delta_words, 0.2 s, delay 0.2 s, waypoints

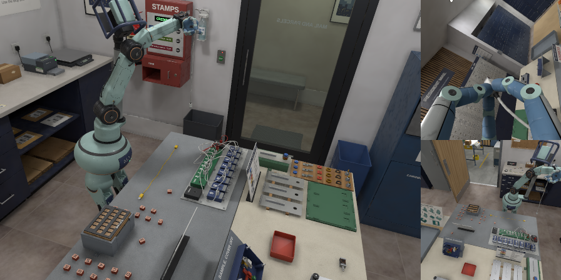R -43 380 1643, 32 0 -95, 0 100 0, 5, tips 0 -6 142, 12 3 144, -13 3 145. Base. Camera 2023, 4 53 85, 100 -8 0

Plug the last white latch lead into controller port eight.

R right 2 away 1 open 8t500501500i467494477m533493477 B485554500
